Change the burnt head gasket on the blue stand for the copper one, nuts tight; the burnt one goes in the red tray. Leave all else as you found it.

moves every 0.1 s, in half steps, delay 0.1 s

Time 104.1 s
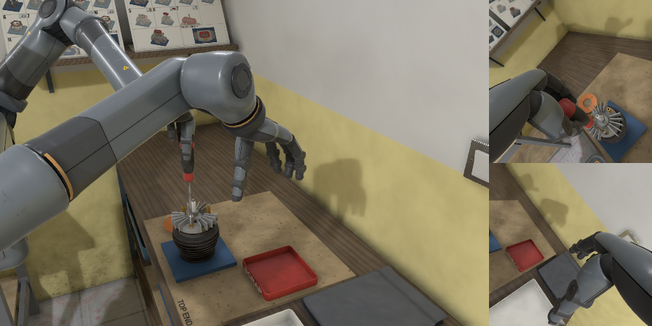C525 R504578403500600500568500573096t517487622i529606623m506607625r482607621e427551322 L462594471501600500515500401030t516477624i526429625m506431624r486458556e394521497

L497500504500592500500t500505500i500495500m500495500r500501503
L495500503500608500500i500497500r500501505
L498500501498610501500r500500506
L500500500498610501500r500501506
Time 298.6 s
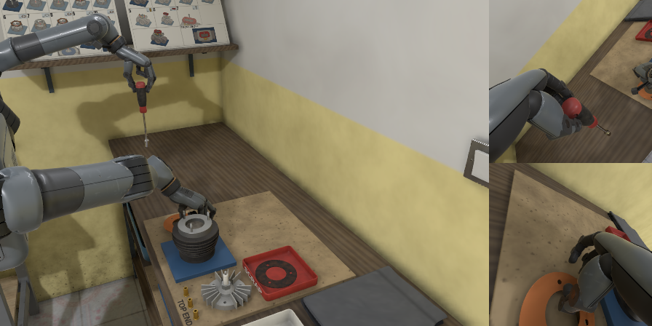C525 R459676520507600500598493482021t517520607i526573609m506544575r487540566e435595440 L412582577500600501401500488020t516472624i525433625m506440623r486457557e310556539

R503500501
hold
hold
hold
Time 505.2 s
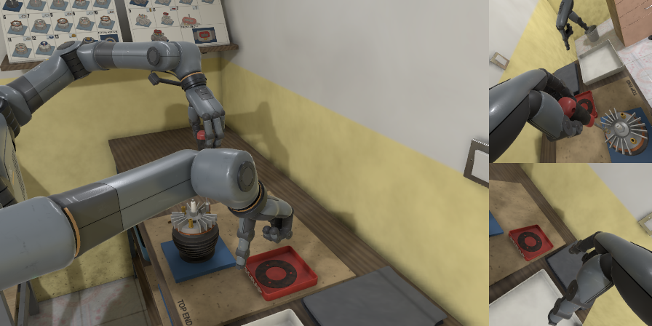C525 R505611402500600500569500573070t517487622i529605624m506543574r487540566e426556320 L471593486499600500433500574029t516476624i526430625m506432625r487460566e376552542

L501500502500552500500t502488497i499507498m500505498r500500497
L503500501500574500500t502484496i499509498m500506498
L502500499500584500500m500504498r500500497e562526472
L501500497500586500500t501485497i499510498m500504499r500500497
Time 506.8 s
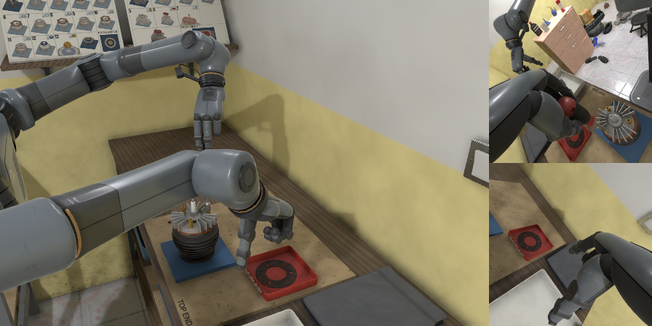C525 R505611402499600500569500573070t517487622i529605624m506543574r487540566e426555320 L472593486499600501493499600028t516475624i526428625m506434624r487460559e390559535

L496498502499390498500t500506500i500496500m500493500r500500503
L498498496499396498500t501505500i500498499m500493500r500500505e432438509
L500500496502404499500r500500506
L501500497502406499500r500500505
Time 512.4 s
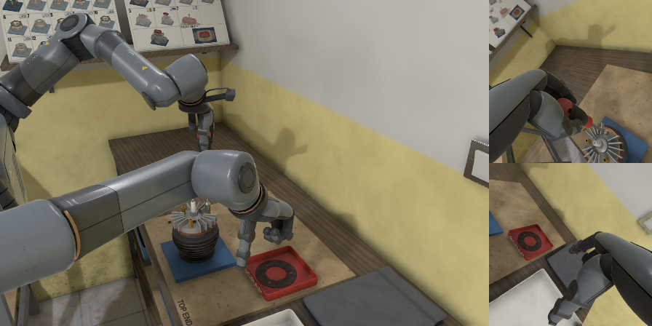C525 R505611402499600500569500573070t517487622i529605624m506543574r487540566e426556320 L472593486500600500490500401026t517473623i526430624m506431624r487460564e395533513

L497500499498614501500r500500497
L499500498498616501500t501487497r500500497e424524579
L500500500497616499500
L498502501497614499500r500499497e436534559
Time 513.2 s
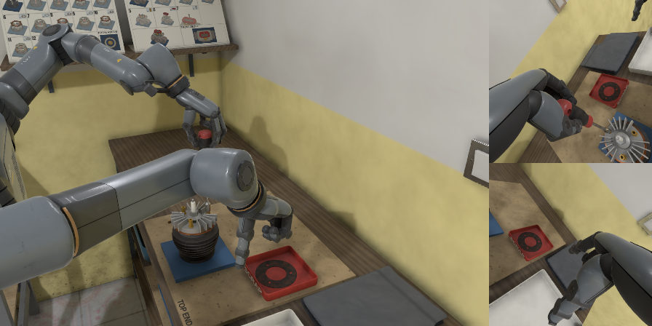C525 R504611403500600500569500573070t517487622i529605624m506543574r487540566e426556320 L471593486500600501402500518025t517474623i525431625m506432624r487459557e371542539

L504502498498598501500e541582517
L501502502498604501500
L499500503498610501500
L499500498496614502500
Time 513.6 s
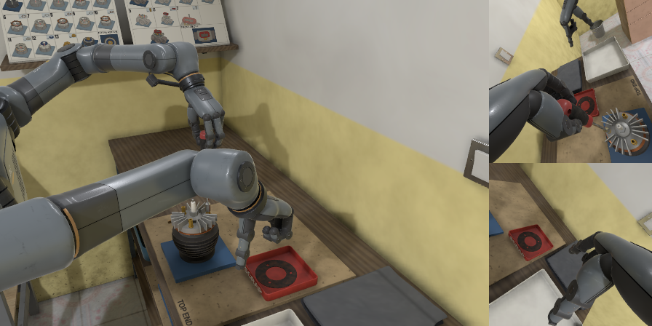C525 R505611402500600500569500573070t517487622i529605624m506543574r487540566e426556320 L471593486500600501439499579025t517474623i525431625m506432624r487458557e378556542

L501500497496616502500
L501500497498590501500
L499500498500544500500
L497500499501512502500
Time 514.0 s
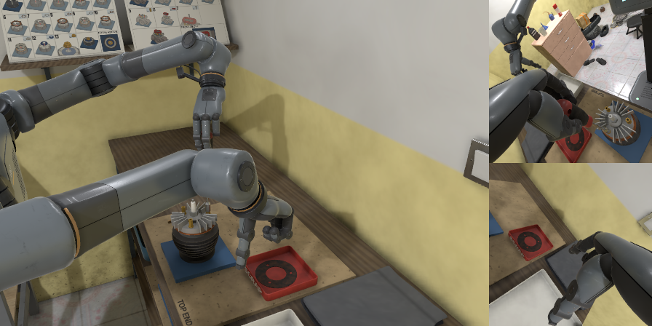C525 R505611402500600500569500573070t517487622i529605624m506543574r487540566e426556320 L472593486500600500512500599025t517474623i525431625m506432624r487458557e395564532

hold
hold
L500500500t500493498i500504499m500503499
L502500499500492500500t501500500i500500501m500501500e492494506
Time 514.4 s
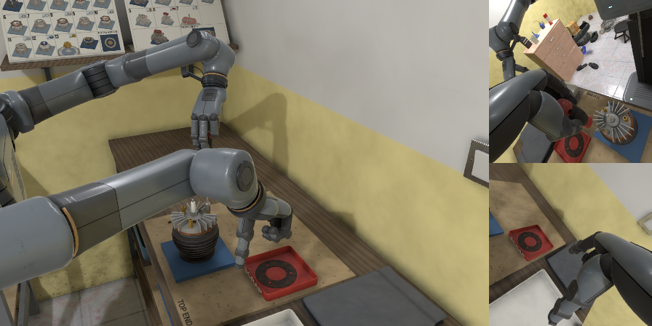C525 R504611403500600500569500573070t517487622i529605624m506543574r487540566e426556320 L471593486500600500517500599025t517474623i525431625m506432624r487458557e396564531

L500500500502452499500t500501500i500499500m500499500e459486533
L498500501502410499500t500501500i500498500m500498500
L495500503502392499500t500502500i500497500m500497500
L495500503499388498500t500503500i500497500m500497500e412458539
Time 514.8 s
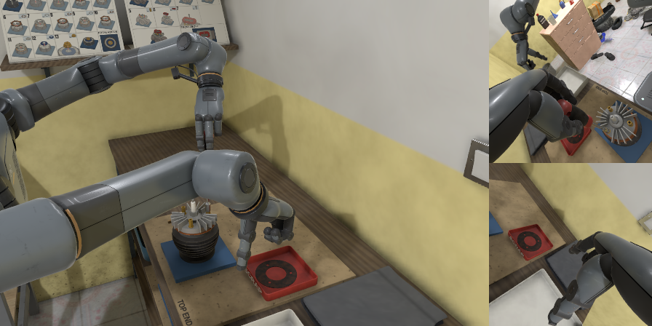C525 R505611402499600500569500573070t517487622i529605624m506543574r487540566e426555320 L472594486499600501483499599028t517475623i526430625m506431624r487458557e389561537

L500500500499392498500t500505500i500496500m500495500r500501504
L501498497499398498500t500505500r500501505
L503498496501400497500r500501505
L501500497501400497500r500501506
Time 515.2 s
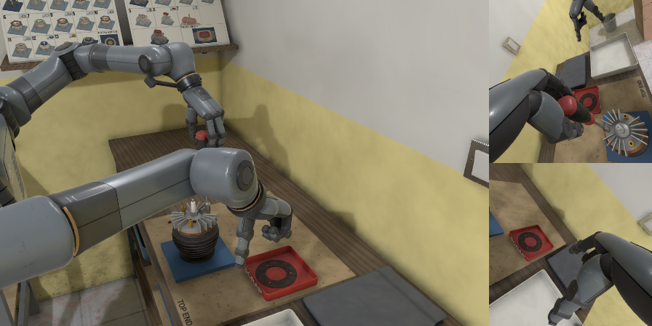C525 R505611403500600500569500573070t517487622i529605624m506543574r487540566e426556320 L471593487499600500417499556037t517480623i526426625m506426624r487459560e374553543

L499500498502398499500
L500500500502392499500
L502500499502388499500e551466460
L502500499502388499500r500500501
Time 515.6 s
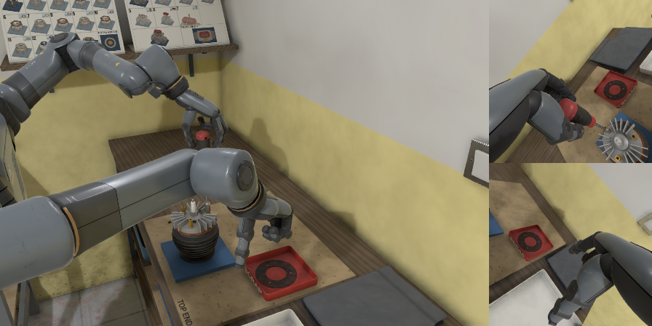C525 R505611403500600500569500573070t517487622i529605624m506543574r487540566e426556320 L471593486499600500401499483040t517481623i526425625m506425624r487460566e375546539

L502498499502386499500e572470435
L500498500502384499500
L499500498503386501500t500495500i499506499m500505500e571474415
L499502498504386503500t500489500m500510500e556448391
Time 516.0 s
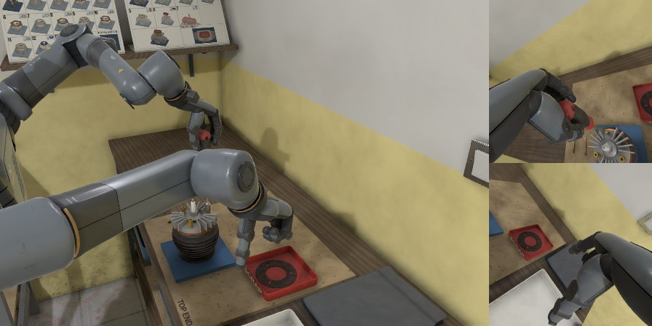C525 R505611402500600500569500573070t517487622i529605624m506543574r487540566e426556320 L471593486500600499448499415040t517481623i526425625m506425624r487460567e389540527

L499498498504410503500i499506500m500510500e537452403
L499494498503454501500t500501500i500499500m500505500
L498496501500508500500t501499499i500501499m500501499
L497498504498564501500t501491498i500503499m500503498r500500498e462490540
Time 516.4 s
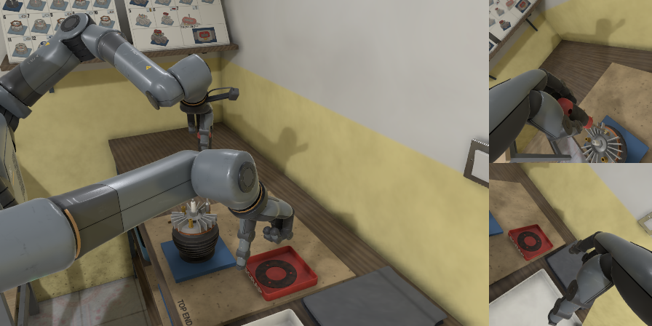C525 R505611402500600500569500573070t517487622i529605624m506543574r487540566e426556320 L472594486500600500507500400028t516476624i526430625m506433625r487460567e398533510

L496500505498598501500t501484497i500506499m500505498r500500497
L495500503499612498500t501485497i499507499m500506498r500500497
L497500499499614498500t501486497i499508499m500507498r500500497e426516582
L499500498498614501500i499509498m500508497r500500497
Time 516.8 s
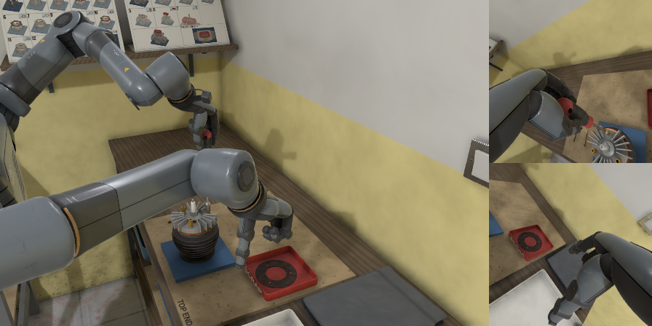C525 R505611402500600500569500573070t517487622i529605624m506543574r487540566e426556320 L471594486500600500448500415026t517474623i526430624m506433625r487460564e387533522

L502500499498614501500t501486496r500500497e431532566
L501500502498616501500r500500497
L498500501497612499500
L499500503497604499500t501485496m500507498r500499497e475532529
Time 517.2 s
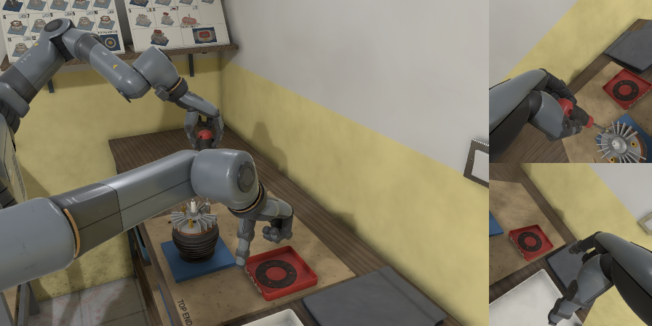C525 R505611402500600500569500573070t517487622i529605624m506543574r487540566e426556320 L471594486499600501401499483025t517474623i526431624m506434624r487460560e373539536

L501500502499598498500e498540522
L504500498499598498500e526576524
L502500499498598501500r500499499e549602520
L501500502496604502500
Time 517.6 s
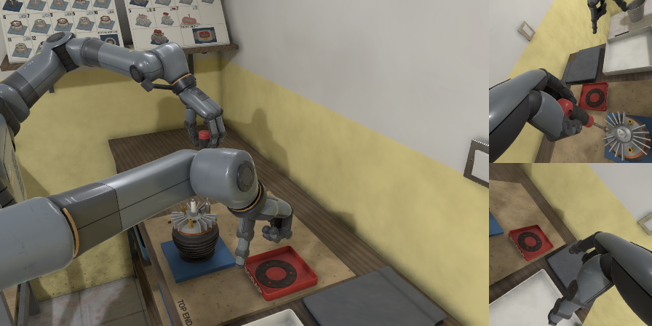C525 R505611402500600500569500573070t517487622i529605624m506543574r487540566e426556320 L471593486500600501416500555025t516474623i526431624m506434625r487459557e373549542

L499500503496610502500t501486497i500506499m500506498r500499499
L499500498498614501500t501494499i500503500m500503499
L500500496500614500500t500501500i500499500m500499500r500501501
L500500496499580503500r500501501
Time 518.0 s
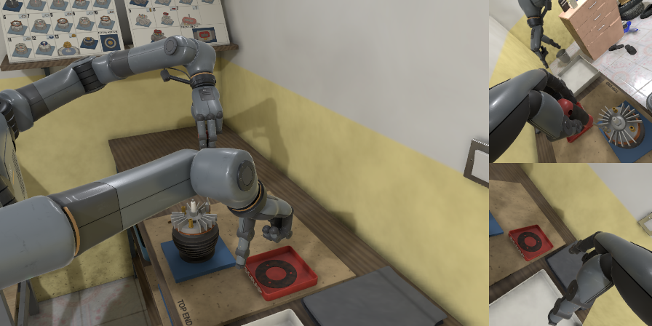C525 R505611403500600500569500573070t517487622i529605624m506543574r487540566e426556320 L471593487501600500481500598026t516475624i526431624m506434625r486458556e388563538

L499500498t500501500i500498500m500498500
L496500502501474502500t500502500i500498500m500498500e477490517
L497500504502422499500t500504500i500496500m500496500
L496498505502394499500t500505500i500495500m500494500r500501504
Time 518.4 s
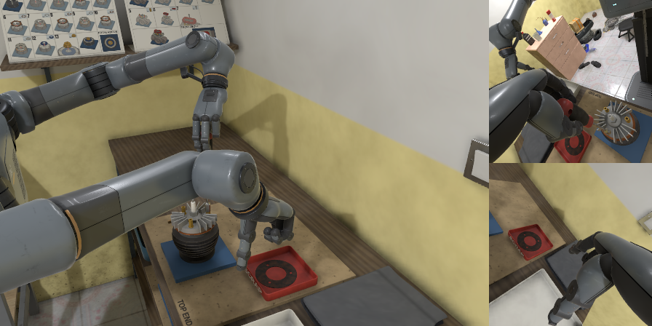C525 R505612402499600500569500573070t517487622i529605624m506543574r487540566e426556320 L472594486499600500507500600030t517477624i526429624m506431625r487459557e394565533

L496498502500388500500i500497500r500501505e413466546
L499500498499390498500r500501506
L502500495499396498500r500500505
L500500496499400498500r500500504
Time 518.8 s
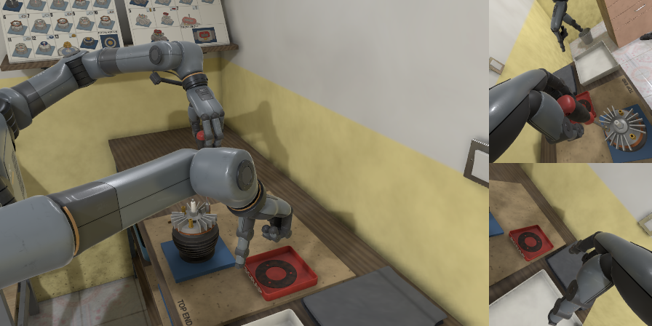C525 R504611403500600500569500573070t517487622i529605624m506543574r487540566e426556320 L471594487499600501433499574040t517481624i526425624m506426625r487460562e377558543

L499500498501402497500
L500498500502400499500
L500498500500394500500r500500501e527466474
L501500497501388497500
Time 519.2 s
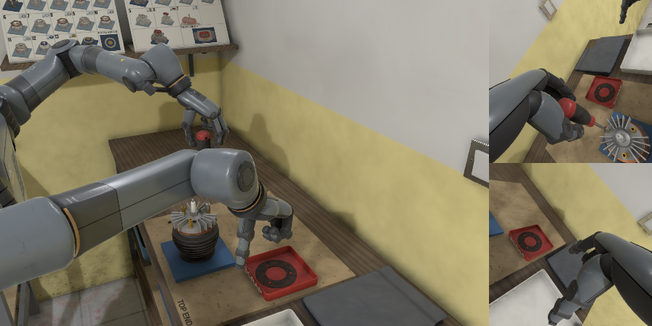C525 R505611402500600500569500573070t517487622i529605624m506543574r487540566e426556320 L471594487499600500401499510040t516482624i526425624m506425625r487460566e373551542

L503500496502386499500
L501500497503386501500e574470439
L500500500503386501500
L500500500503386501500t500496500i500503500m500504500e569462416
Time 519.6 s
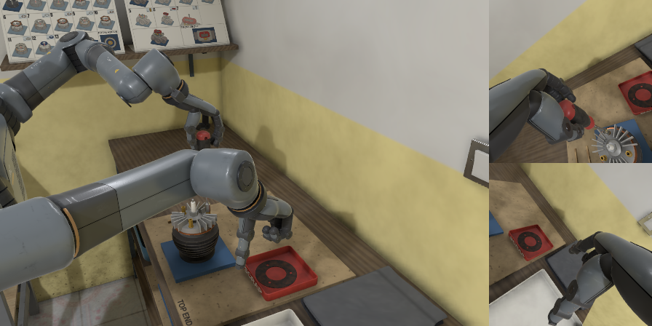C525 R505611402500600500569500573070t517487622i529605624m506543574r487540566e426556320 L471594486500600499426499432040t516482624i526425624m506425625r487460567e385544533

L499500498503386501500t500491500i499508500m500509500e553432391
L499498498503398501500t500498500i500501500m500501500e535424382
L498496496503440501500t501494499i500502500m500502499r500500499e515448417
L499496498500492500500t501488497i500505499m500505498r500500497
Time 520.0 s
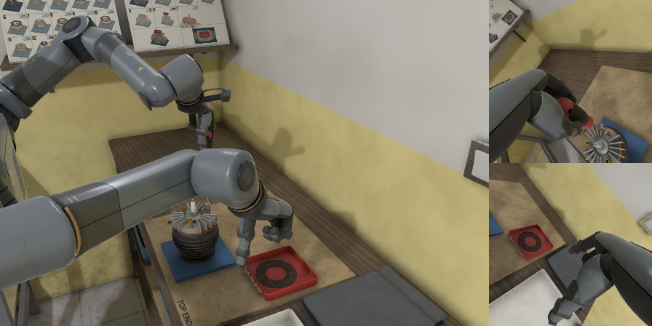C525 R505611402500600500569500573070t517487622i529605624m506543574r487540566e426556320 L471594486500600500499500400029t516476624i526429625m506431625r487460567e396533511

L497500504500548500500t501484496i499509498m500509497e470486525
L497500508498592501500r500500497
L496500505498610501500r500500497
L497500499500614500500r500500497
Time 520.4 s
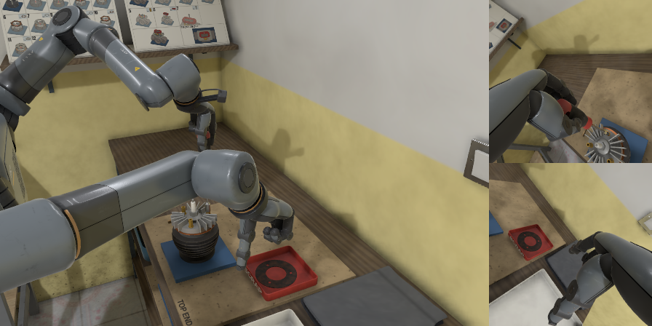C525 R505611402499600500569500573070t517487622i529605624m506543574r487540566e426556320 L472594486500600500473500404023t517472622i525432624m506432624r487460564e391529514

L499500498500614500500r500500497
L502500499498614501500m500508498r500500497
L500500500497612499500e436536563
L499500503497610499500t501488497r500499498
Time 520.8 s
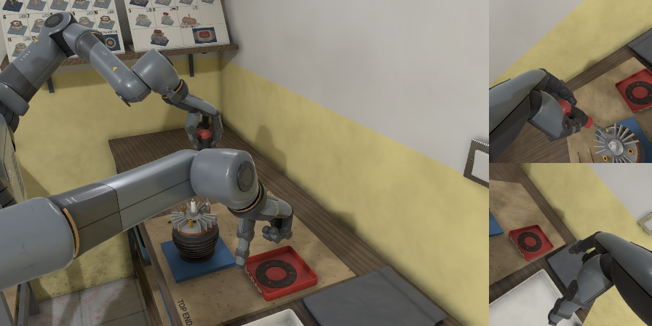C525 R505611402500600500569500573070t517487622i529605624m506543574r487540566e426556320 L471594486499600501410499456023t517471623i525432624m506432624r487460560e377535531

L499500503497602499500
L501500502497596499500
L502500499497594499500r500499499e511560526
L502500499498596501500e535588524
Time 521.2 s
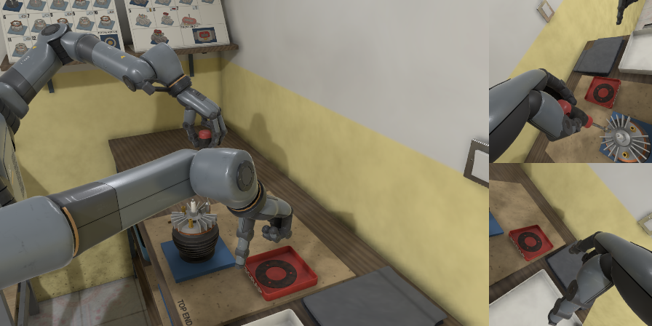C525 R504611402500600500569500573070t517487622i529605624m506543574r487540566e426556320 L471594486499600501405499531023t517472623i525432624m506432624r487459558e370542539

L501500502498600501500
L501500502498608501500
L500500500498612501500
L499500498498616501500
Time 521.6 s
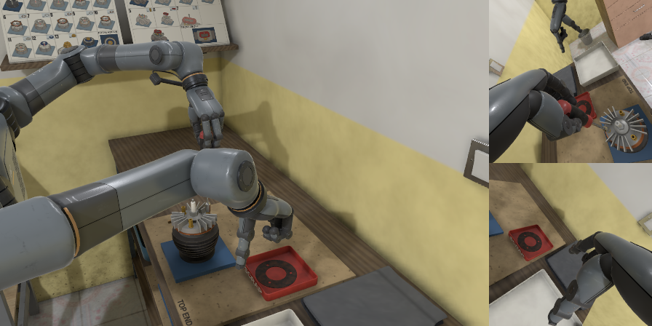C525 R505611403500600500569500573070t517487622i529605624m506543574r487540566e426556320 L471594487500600501451499587023t517472623i525432624m506432624r487458557e380557541

L501500497498602501500
L501500497498560501500
L497500499
Lt500491498i500503500m500506498r500499499
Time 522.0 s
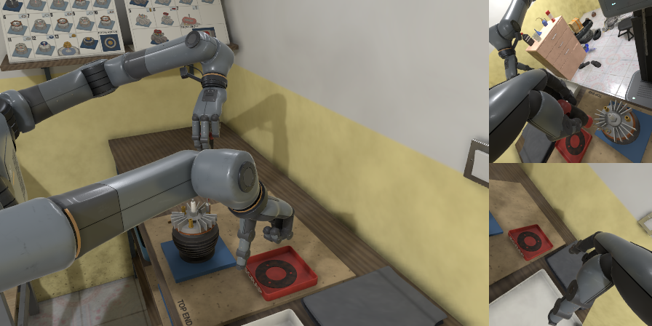C525 R505611402500600500569500573070t517487622i529605624m506543574r487540566e426556320 L472594486501600500516500599023t517472623i525432624m506432624r487458557e396563532

Lt500493498i500502500m500505498
hold
hold
L504500498
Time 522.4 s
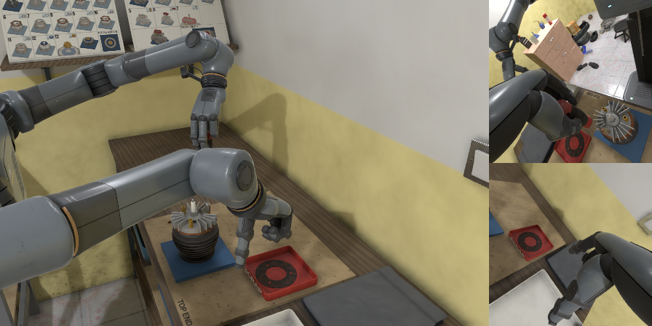C525 R504611403500600500569500573070t517487622i529605624m506543574r487540566e426556320 L471594486500600500517500599024t517472623i525432624m506432624r486457556e396563531

hold
hold
Lt500493499m500504499
L500500500501490502500t500497500i500501500m500502500
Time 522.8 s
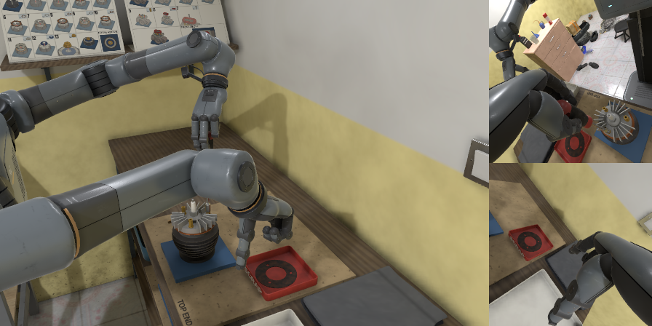C525 R505611402500600500569500573070t517487622i529605624m506543574r487540566e426556320 L471594486500600500517500599024t517472623i525432624m506432624r486457556e396563531

L500500500501454502500t500501500i500499500m500499500e461488529
L500500500502414499500
L496500502502394499500t500502500i500498500m500498500
L495500503499390498500t500502500i500497500m500498500e415462540
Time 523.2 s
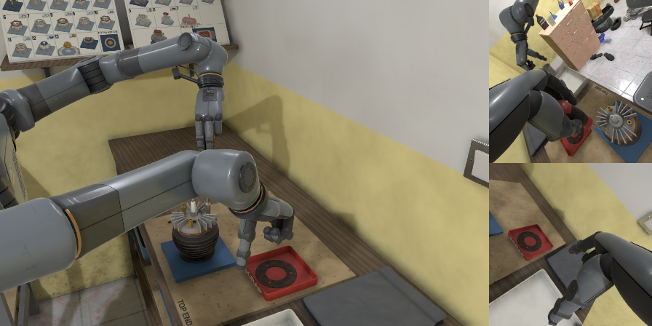C525 R505611402499600500569500573070t517487622i529605624m506543574r487540566e426555320 L472594486499600501484499599026t517474623i526431624m506431624r486457556e389561537

L498500501499394498500t500504500i500496500m500496500
L501500497499400498500t500505500i500496500m500496500r500502504
L503500496499404498500t500505500i500497500r500501505
L501500497501404497500m500498500r500501505
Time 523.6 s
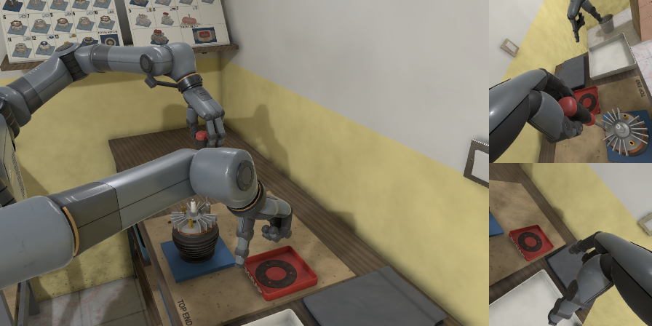C525 R504611403500600500569500573070t517487622i529605624m506543574r487540566e426556320 L471594487499600501419499559034t517478623i526427624m506427624r487458557e374553543

L497500499502400499500r500501506e503464485
L498498501502396499500i500499500r500501505
L502498499502392499500r500501504
L503500496502390499500r500500502e562468450
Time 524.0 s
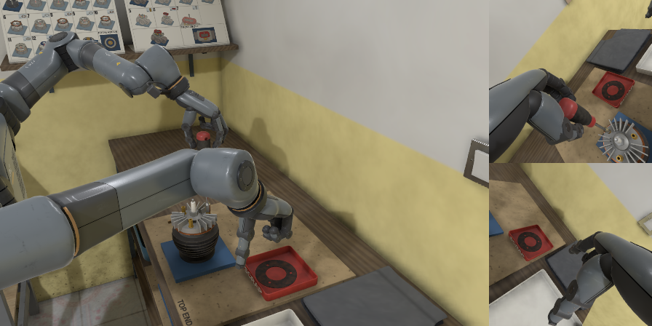C525 R505611403500600500569500573070t517487622i529605624m506543574r487540566e426555320 L471594486499600500401499488039t517481623i526426624m506425624r487460565e374546540

L502500499502390499500
L500498500503390501500e571472429
L500500500503388501500t500496500i500504500m500505500
L499500498503390501500t500490500i499510500m500510500e562466407
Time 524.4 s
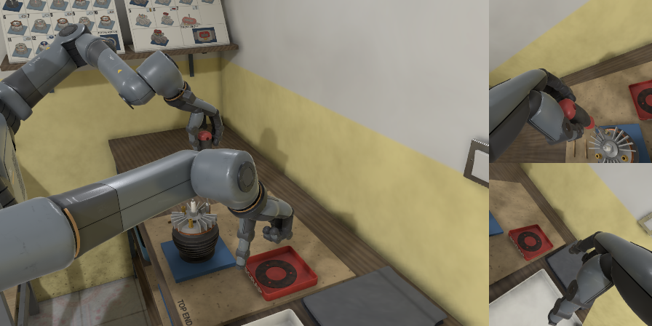C525 R505611402500600500569500573070t517487622i529605624m506543574r487540566e426556320 L471594486500600499441499419039t517481623i526425624m506425624r487460567e388540528

L497500499503412501500t500499500i500500501m500501500e542464417
L499496498503454501500t501494499i500501499m500501499r500500499
L497498499501508502500t502489498i500504499m500502499r500500497
L496500502498562501500t501484497i499508498m500507498
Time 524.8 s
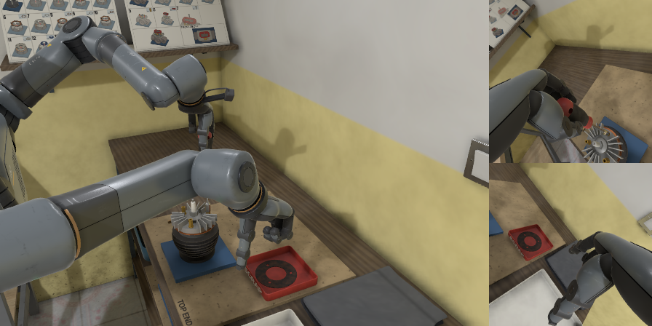C525 R505611402500600500569500573070t517487622i529605624m506543574r487540566e426556320 L472594486500600500499500400030t517476623i526428625m506430624r487460566e397534513

L498500505498596501500t501490498i499507499r500500497e442498567
L497500504500610500500t501489497r500500497
L498500501500612500500i499507499m500507498r500500497
L499502498498612501500t501487497i499508499r500500497e426526570
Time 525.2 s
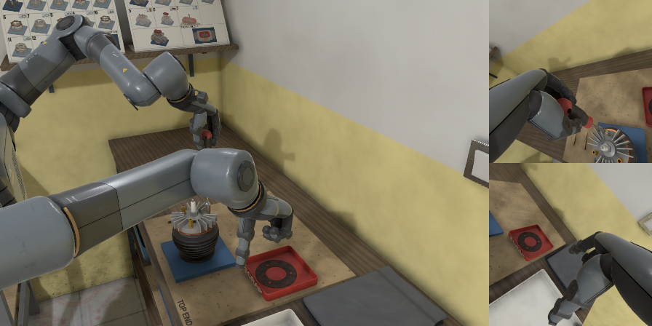C525 R505611403500600500569500573070t517487622i529605624m506543574r487540566e426555320 L471594486500600500442500419025t517473623i526430624m506431624r487460562e387535525

L500502500498612501500m500507498r500500497
L498502501498612501500
L499502503497608499500r500499498
L501502502497602499500e476528524
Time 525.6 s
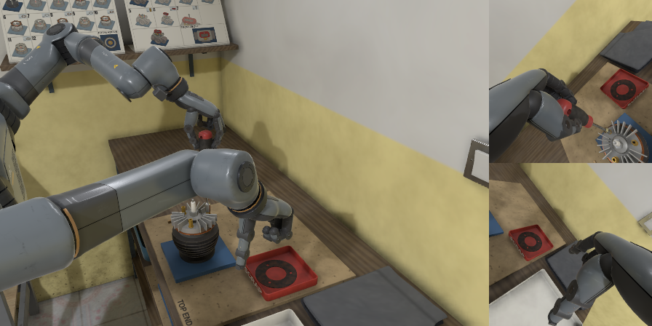C525 R505611402500600500569500573070t517487622i529605624m506543574r487540566e426556320 L471594486499600501401499488025t517473623i526431625m506432624r487460559e374542538

L503502501497600499500e502538517
L502502499498600501500r500499499e531578520
L502502499498602501500
L501502502498604501500
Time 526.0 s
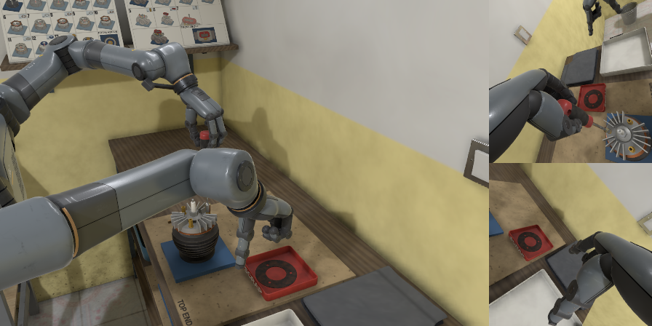C525 R505611402500600500569500573070t517487622i529605624m506543574r487540566e426556320 L471594486500600501419499559025t517473623i526431625m506432624r487458557e374552543

L501502502498610501500t501489497i500505498m500505498
L499502498498612501500t500496499i500502499m500502499
L501502497499608503500t500501500i500499500m500499500
L501500497499570503500t500501500m500499500
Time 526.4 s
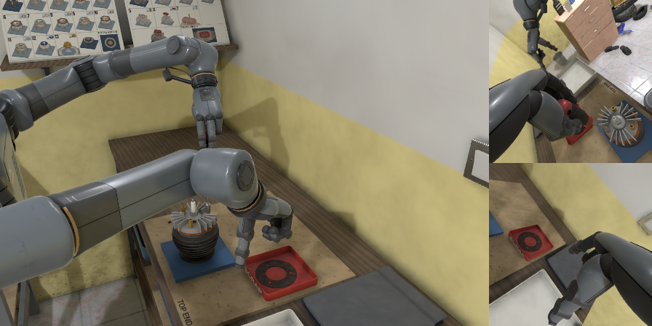C525 R505611403500600500569500573070t517487622i529605624m506543574r487540566e426555320 L471594486501600501485499599026t517473623i526431624m506432624r487458557e389563537

L499500498499522503500t500501500i500498500m500498500
L496500502500464500500t500502500i500498500m500497500e472492524
L496500502500418500500t500506500i500495500m500495500r500501501
L495500503500394500500t500506500r500501505
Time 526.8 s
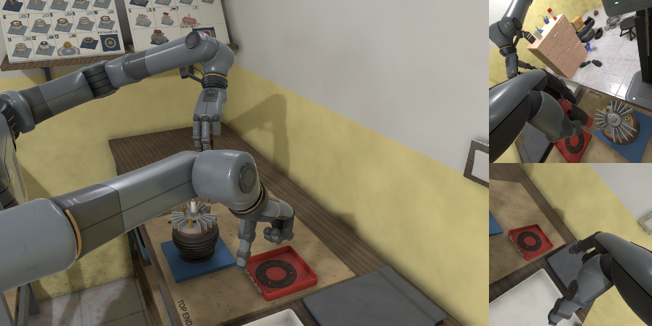C525 R505611402499600500569500573070t517487622i529605624m506543574r487540566e426555320 L472594486500600501504499600030t517475623i526429624m506429624r487458557e394564534

L496500502500390500500r500501505e416464542
L501498497500394500500r500501506
L502498495501396497500r500501505
L500500496501398497500
